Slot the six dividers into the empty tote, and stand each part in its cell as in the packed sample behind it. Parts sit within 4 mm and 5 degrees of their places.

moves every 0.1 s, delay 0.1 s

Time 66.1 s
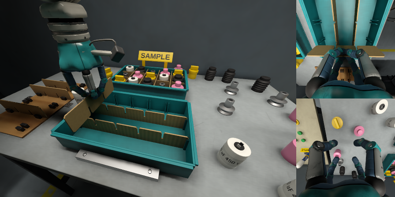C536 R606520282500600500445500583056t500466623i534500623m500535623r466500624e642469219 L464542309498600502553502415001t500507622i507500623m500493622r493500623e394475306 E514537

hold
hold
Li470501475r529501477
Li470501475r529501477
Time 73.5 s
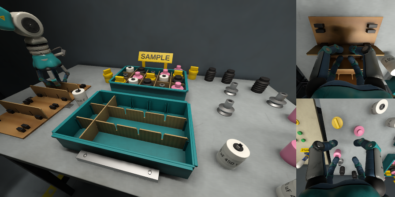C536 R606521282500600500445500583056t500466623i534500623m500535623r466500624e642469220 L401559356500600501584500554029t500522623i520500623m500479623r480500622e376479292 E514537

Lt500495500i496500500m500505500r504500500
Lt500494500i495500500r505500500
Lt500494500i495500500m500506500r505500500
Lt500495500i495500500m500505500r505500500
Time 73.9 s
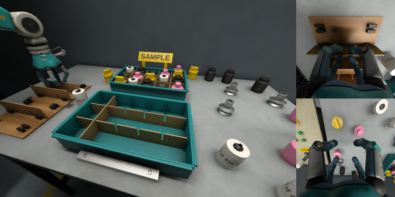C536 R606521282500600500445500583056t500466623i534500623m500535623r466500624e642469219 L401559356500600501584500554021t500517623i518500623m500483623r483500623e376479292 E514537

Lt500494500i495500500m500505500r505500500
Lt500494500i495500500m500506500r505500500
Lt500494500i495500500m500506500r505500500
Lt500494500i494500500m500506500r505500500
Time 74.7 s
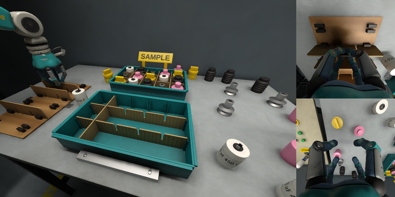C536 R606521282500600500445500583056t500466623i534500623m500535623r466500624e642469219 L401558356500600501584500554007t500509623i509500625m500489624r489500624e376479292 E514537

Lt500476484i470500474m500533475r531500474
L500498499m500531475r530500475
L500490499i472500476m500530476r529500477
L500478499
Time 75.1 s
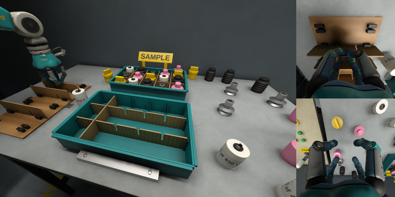C536 R606521282500600500445500583056t500466623i534500623m500535623r466500624e642469219 L401558356500600501584500554001t500506623i507500623m500492623r492500623e376478292 E514537

L504464497
L510456493500503500500
Re501500500 L525461483500512500500e494477495
L541473473500522500500
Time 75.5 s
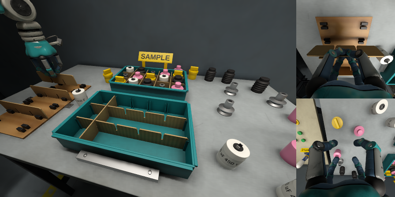C536 R606521282500600500445500583056t500466623i534500623m500535623r466500624e642469219 L404543354500600501586499551001t500506623i507500623m500492623r492500623e373470290 E514537

L550485467500528500500
L551491466500531500500
L551495466500533500500
L552497466499533500500
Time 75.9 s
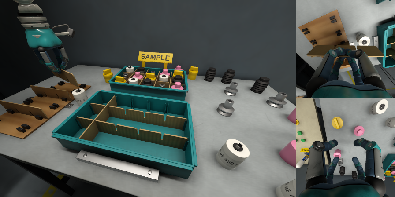C536 R606521282500600500445500583056t500466623i534500623m500535623r466500624e642469220 L425538340500600501599500511001t500506623i507500623m500492623r492500623e375468291 E514537

L552497467499533500500
L552497467500533500500
L551498466500532500500e526504521
L551498466500532500500e530506522
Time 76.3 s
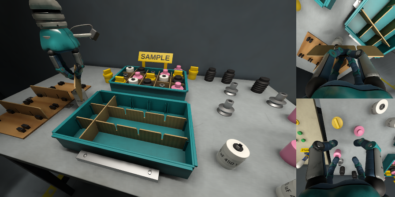C536 R606521282500600500445500583056t500466623i534500623m500535623r466500624e642470219 L448537326500600501592500462001t500506623i507500623m500492623r492500623e384471299 E514537

L550498467499532500500e534510522
L548499469499530500500e537510521
L542502472500525500500t500479485i471500476e536509518
L535503476500519500500
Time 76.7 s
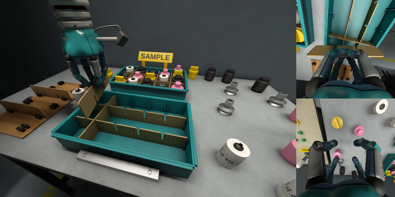C536 R606521282500600500445500583056t500466623i534500623m500535623r466500624e642469219 L469537312500600500565500424001t500506623i507500623m500492623r492500623e399474308 E514537

L525505482500511500500
L516506489500504499500
L508505494500501499500
L503503497
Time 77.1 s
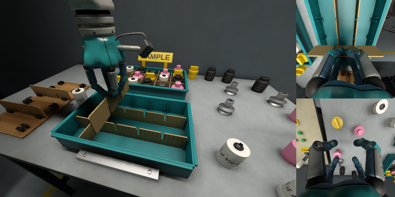C536 R606521282500600500445500583056t500466623i534500623m500535623r466500624e642469220 L478539306500600500554500416001t500506623i507500623m500492623r492500623e407477311 E514537

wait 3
Li471501475m500530477
hold
hold
L501503499500500502500
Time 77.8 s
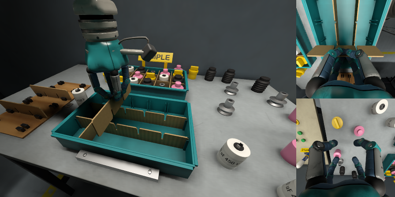C536 R606521282500600500445500583056t500466623i534500623m500535623r466500624e642469219 L479540306500600500554500416001t500506623i507500623m500492623r492500623e407477311 E514537

L502508498500500503500
L502507498
L500503499501499501500
hold
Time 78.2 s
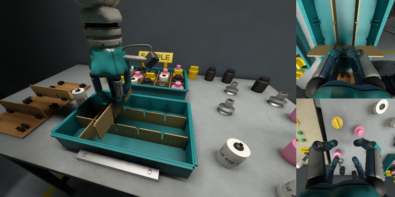C536 R606521282500600500445500583056t500466623i534500623m500535623r466500624e642469219 L480543305498600500554501416001t500506623i507500623m500492623r492500623e410479311 E514537

hold
hold
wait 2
L500504499499501500500
L500510498i471501474r529501477
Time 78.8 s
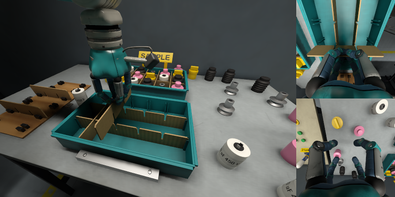C536 R606521282500600500445500583056t500466623i534500623m500535623r466500624e642469220 L479543306497600501555502416001t500506623i507500623m500492623r492500623e410480312 E514537

L499512498
L499512499
L500514499
L500517498
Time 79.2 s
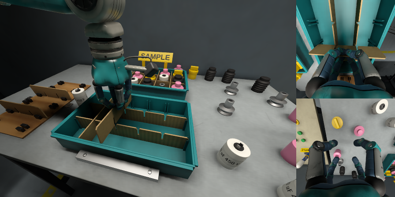C536 R606521282500600500445500583056t500466623i534500623m500535623r466500624e642469219 L479549306497600500554501416001t500506623i507500623m500492623r492500623e410483311 E514537

L499520497
L498525497t500478485i472500477m500531475
L498527497
L500500502500500500500
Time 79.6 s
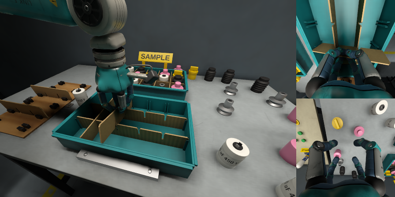C536 R606521283500600501445500583056t500466623i534500623m500535623r466500624e642469220 L480551307498600501554502416000t500506622i507500622m500492623r492500622e411485312 E514537

hold
hold
hold
hold
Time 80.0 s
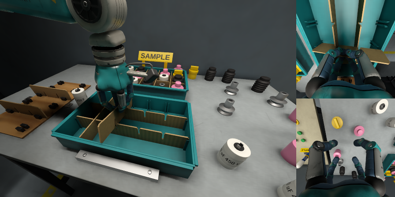C536 R606521283500600500445500583056t500466623i534500623m500535623r466500624e642469220 L480550307498600501554502416000t500506623i507500622m500492623r492500622e410484311 E514537

L500501500
hold
L499499499
hold
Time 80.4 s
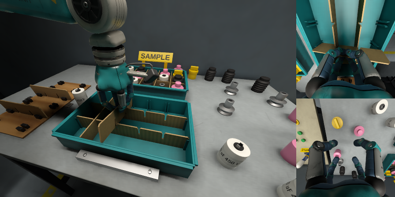C536 R606521282500600500445500583056t500466623i534500623m500535623r466500624e642469220 L480550306498600501554502416000t500506623i507500622m500492623r492500622e410484311 E514537

L499495499
L500484499
L500472499
L500466500
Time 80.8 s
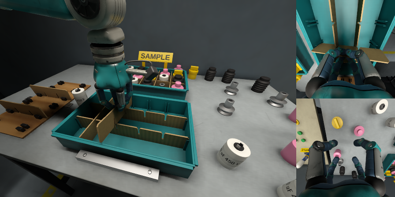C536 R606521282500600500445500583056t500466623i534500623m500535623r466500624e642469219 L480546306498600501554502416000t500506623i507500622m500492623r492500623e410480311 E514537

L500469500
L500479499
L500488499
hold
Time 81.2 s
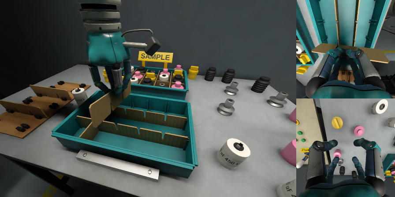C536 R606521282500600500445500583056t500466623i534500623m500535623r466500624e642469220 L480536306498600501554502416000t500506623i507500622m500492623r492500623e409475312 E514537

hold
hold
hold
hold
L499504498505500499500
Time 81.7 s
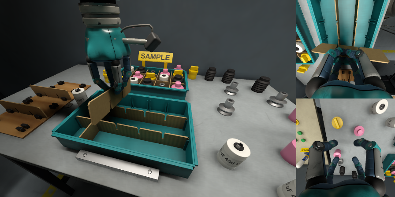C536 R606521282500600500445500583056t500466623i534500623m500535623r466500624e642469219 L480535306498600501554502416000t500506623i507500622m500492623r492500623e409475312 E514537

L499509497510500498500
L499511496511500497500
L499511496510500497500
L499511497507500498500
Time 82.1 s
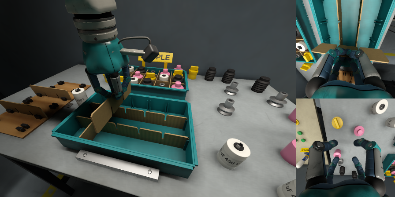C536 R606521282500600500445500583056t500466623i534500623m500535623r466500624e642469220 L480540306501599516554513417000t500506623i507500622m500492623r492500623e409478311 E514537

L499510498505500499500
L500506498
L500503499
hold
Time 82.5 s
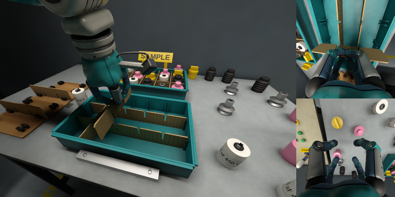C536 R606521282500600500445500583056t500466623i534500623m500535623r466500624e642469220 L479543305502598520554516417000t500506623i507500622m500492623r492500623e409480311 E514537

hold
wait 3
L500503499
L500508500
L500511500500499499500
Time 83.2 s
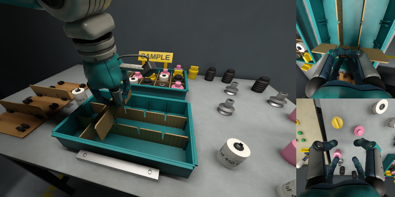C536 R606521282500600500445500583056t500466623i534500623m500535623r466500624e642469220 L479545306502598520554516417000t500506623i507500622m500492623r492500623e409481311 E514537

L500512499
L500514499
L500517499
L500518499
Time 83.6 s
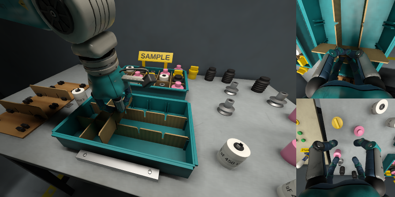C536 R606521282500600500445500583056t500466623i534500623m500535623r466500624e642469219 L480552306503598520555515418000t500506623i507500622m500492623r492500623e409486310 E514537

L500516499
L500511499
L500505500
hold
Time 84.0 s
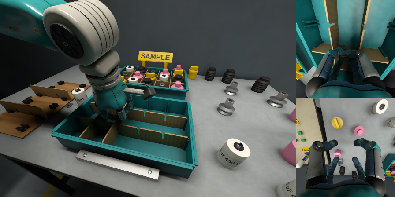C536 R606521282500600500445500583056t500466623i534500623m500535623r466500624e642469220 L480558306503598520555515418000t500506623i507500622m500492623r492500623e409489310 E514537

L500499499
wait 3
L500499499t500488493i484500490m500517490r516500490
Lt500499500i499500500m500501500r501500500
Lt500501500i501500500m500499500r499500500
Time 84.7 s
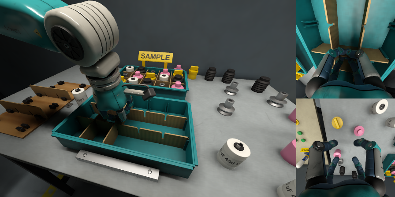C536 R606521282500600500445500583056t500466623i534500623m500535623r466500624e642469220 L480558305503598520555515418002t500507624i508500623m500492624r491500623e409489310 E514537

Lt500502499i503500499m500498499r498500499
Lt500503499i503500499m500497499r497500499
Lt500507499i506500499m500494499r494500499
Lt500507500i507500500m500494500r493500500
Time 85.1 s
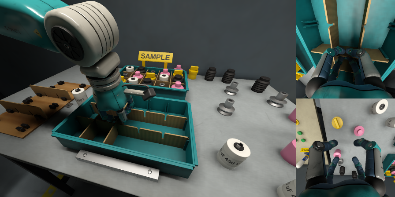C536 R606521282500600500445500583056t500466623i534500623m500535623r466500624e642469219 L480558305503598520555515418010t500511623i512500622m500488623r488500622e409489309 E514537

Li504500501r495500501
L499496500t500504500i505500501m500495500r496500501
L499486500t500511500i512500501m500488500r489500501
L496474500500499500500t500513500i514500500m500487500r487500500
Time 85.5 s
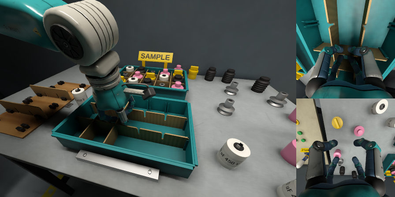C536 R606521282500600500445500583056t500466623i534500623m500535623r466500624e642469219 L479556306503598520555515418025t500520623i519500623m500481623r481500623e409488310 E514537

L481468502499493499500
L462468504498486498500i506500500
L448476506496477496500
L442485507495470495500
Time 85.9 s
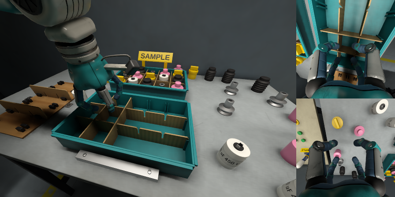C536 R606521282500600500445500583056t500466623i534500623m500535623r466500624e642469219 L465543307502598518571511430045t500529623i529500623m500471623r471500623e393478305 E514537

L440492507495467496500e444478464
L440495507495467496500e450474460
L440496507495467496500
L440496508495467497500
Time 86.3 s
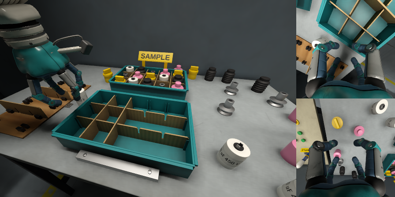C536 R606521282500600500445500583056t500466623i534500623m500535623r466500624e642469220 L440541310502599511596501472045t500530623i530500623m500471623r470500623e371468288 E514537

L439496508495466498500
L439497508495466498500
L440498507496467499500
L442498507496468500500
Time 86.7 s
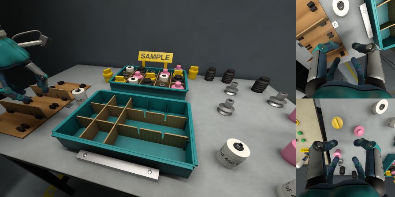C536 R606521282500600500445500583056t500466623i534500623m500535623r466500624e642469220 L414540313501600505597498522046t500530623i530500623m500471623r470500623e361457270 E514537

L447500507496472500500
L455502506497478500500
L466505504498486500500
L475506502499493500500
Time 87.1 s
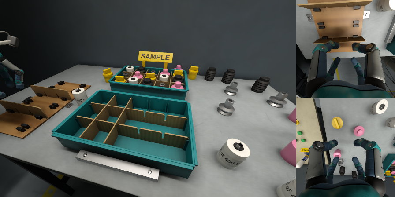C536 R606521282500600500445500583056t500466623i534500623m500535623r466500624e642469220 L394542316500600500584500554046t500530623i530500623m500471623r470500623e359453263 E514537

L486505501
L495503500
hold
hold
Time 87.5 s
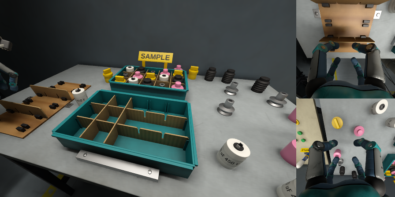C536 R606521282500600500445500583056t500466623i534500623m500535623r466500624e642469220 L390543316500600500583500555046t500530623i530500623m500471623r470500623e359453263 E514537

hold
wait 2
L502507502t500495500i495500500m500505500r505500500
L504517505501501501500
L504522504t500495500i495500500r505500500
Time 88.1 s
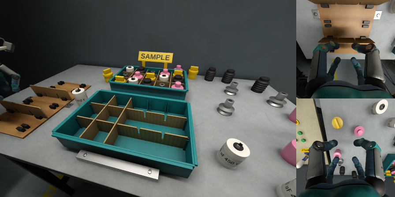C536 R606521283500600500445500583056t500466623i534500623m500535623r466500624e642469220 L391547317500600500584500555039t500526623i527500623m500474623r473500623e359456265 E514537

L502522501t500495500i495500500m500505500r505500500
L500519499t500495500i495500500m500505500r505500500
L500515499t500495500i495500500m500505500r505500500
L500510500t500495500i495500500m500505500r505500500
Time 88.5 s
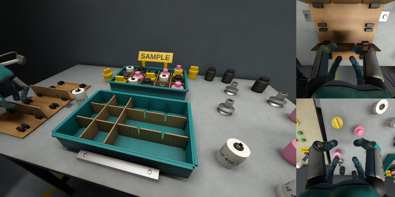C536 R606521282500600500445500583056t500466623i534500623m500535623r466500624e642469220 L392556318499600501584500554028t500520623i521500623m500479623r479500623e359461268 E514537

L500507500t500495500i495500500m500505500r505500500
Lt500495500i495500500m500505500r505500500
Lt500495500i495500500m500505500r505500500
Lt500495500i495500500m500505500r505500500
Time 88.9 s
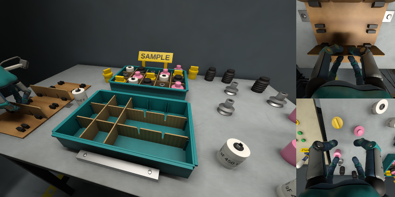C536 R606521282500600500445500583056t500466623i534500623m500535623r466500624e642469220 L392558318499600501584500555016t500514623i516500623m500484623r484500623e360462269 E514537

Lt500495500i494500500m500505500r505500500
Lt500495500i494500500m500505500r505500500
Lt500495500i494500500m500506500r506500500
Lt500499500i494500500m500506500r506500500
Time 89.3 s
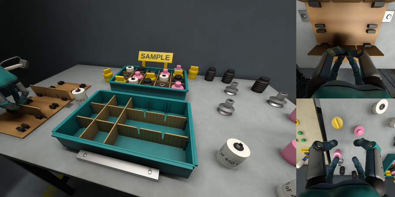C536 R606521282500600500445500583056t500466623i534500623m500535623r466500624e642469220 L392558318499600501584500554006t500509624i510500624m500489624r489500624e360462269 E514537

L500497499t500499499i497500499m500502499r502500499
L500489499t500490494i486500491m500514491r513500491
L502478500500501500500t500482488i476500482m500524482r524500482
L514469498500504500500t500477484i470500475m500530476r530500476
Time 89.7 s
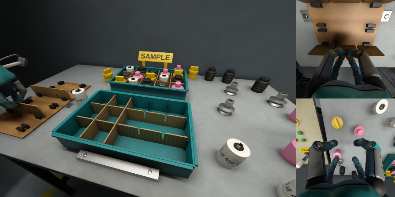C536 R606521282500600500445500583056t500466623i534500623m500535623r466500624e642469219 L392553318499600501584500554002t500507623i507500623m500492623r492500622e359460267 E514537

L530465494500508500500t500479485r528500478
L546471492500516500500m500528478e506496511
L557481491499525500500
L562488490499530500500
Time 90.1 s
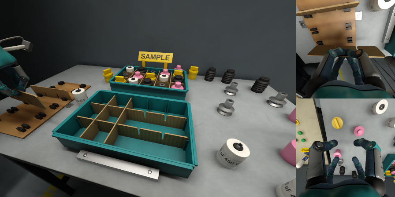C536 R606521283500600500445500583056t500466623i534500623m500535623r466500624e642469220 L410542315499600501595500533001t500507622i507500623m500492622r492500622e361458272 E514537

L563492489500531500500
L564494489500531500500
L564494490500531500500e532520543
L564494490500531499500e541517544
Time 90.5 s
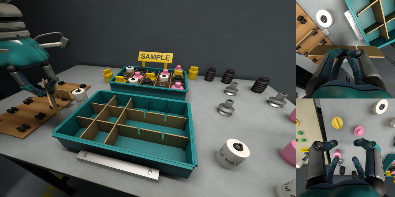C536 R606521282500600500445500583056t500466623i534500623m500535623r466500624e642469220 L438540311499600500599501487001t500507622i507500623m500492622r492500622e372468289 E514537

L564494489500531499500
L564495489500531500500
L563495489500531500500
L562496489500530500500
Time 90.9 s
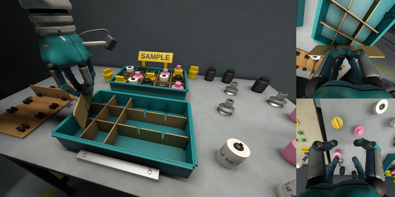C536 R606521282500600500445500583056t500466623i534500623m500535623r466500624e642469219 L465538307500600500582500443001t500507622i507500623m500492622r492500622e394474306 E514537

L560497489500528500500
L553499490500523500500
L544501492500517499500
L531503494500510499500
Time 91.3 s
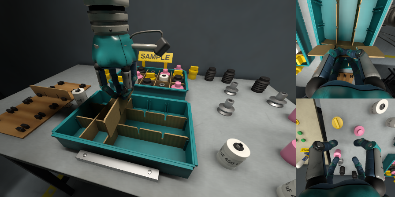C536 R606521282500600500445500583056t500466623i534500623m500535623r466500624e642469219 L488538303500600500558500418001t500507622i507500623m500492622r492500622e417478313 E514537

L520505496500505500500
L511504497
L504502498
L501501499
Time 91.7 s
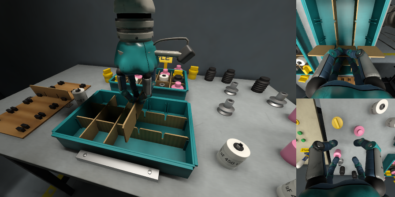C536 R606521282500600500445500583056t500466623i534500623m500535623r466500624e642469219 L494540302500600500554500416001t500507622i507500623m500492622r492500622e424479314 E514537

hold
Li471501476r527501479
L499498500
hold
hold
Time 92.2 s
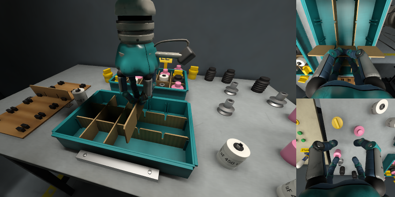C536 R606521282500600500445500583056t500466623i534500623m500535623r466500624e642469219 L494540302500600500554500416001t500507622i507500623m500492622r492500622e424480314 E514537

hold
L501504499502500500500i471501476r527501479
L502508499503500501500i471501476r527501479
L501506498i471501476r527501480
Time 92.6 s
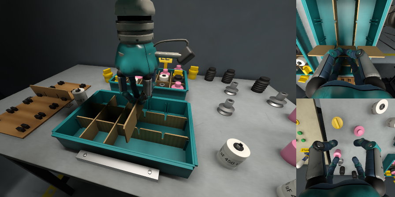C536 R606521282500600500445500583056t500466623i534500623m500535623r466500624e642469219 L495541302500600502554502416001t500507622i507500623m500492622r492500622e425481314 E514537

L500503499i471501476r527501480
Li471501476r527501480
Li471501476r527501480
Li471501476r527502480
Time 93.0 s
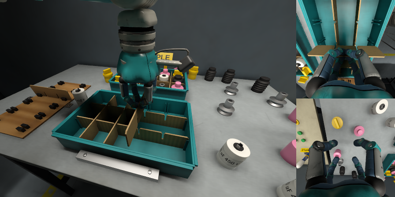C536 R606521282500600500445500583056t500466623i534500623m500535623r466500624e642469219 L495543302499600502554503416001t500507622i507500623m500492622r492500622e425481314 E514537

Li471501476r527502480
Li471502476r527502480
Li471502476r527502480
Li471502476r527502480
Li471502475r527502479
L500500499i471502475r527502479
L500504500i471502476r527502480
L501509500i471502476r527502480
L500511500i471502476r527502480
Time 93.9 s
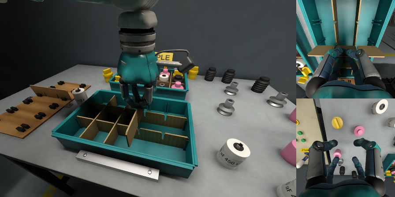C536 R606521282500600500445500583056t500466623i534500623m500535623r466500624e642469219 L495544302499600502554503416001t500507622i507500623m500492622r492500622e425482314 E514537

L500512499i471502475r527502479
L500515499i471502475r527502479
L500518501i471502475r527502479
L500520502i471502476r527502479
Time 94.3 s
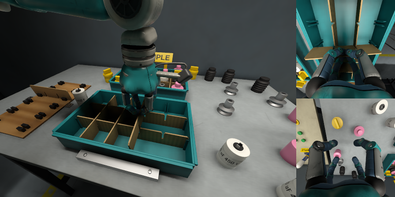C536 R606521283500600500445500583056t500466623i534500623m500535623r466500624e642469220 L495550302499600503554503416001t500507622i507500622m500492622r492500622e426486314 E514537

L499524502i471500477m500529477r529500477
L499528502
L501500503500500500500
L501499503
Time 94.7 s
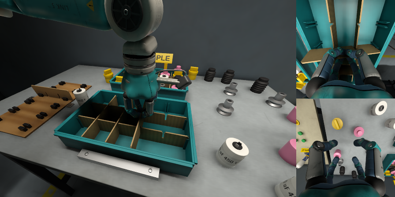C536 R607521283500600501445499583056t500466623i534500623m500535623r466500624e643469221 L496552303500600504554504416001t500506622i507500622m500492622r492500622e426487314 E514537

hold
hold
hold
L500501499499500500500
